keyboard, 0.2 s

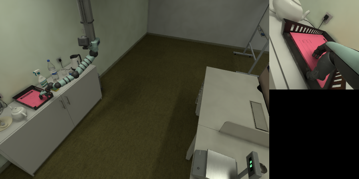R -1137 1311 1334, -13 99 -2, -98 -13 -12, 56, tips 15 11 125, 24 82 125, 5 82 125, -14 83 122, -35 82 110. Base. Camera 1386, 0 65 76, 100 0 0

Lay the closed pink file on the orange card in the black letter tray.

> r12 q1 j1
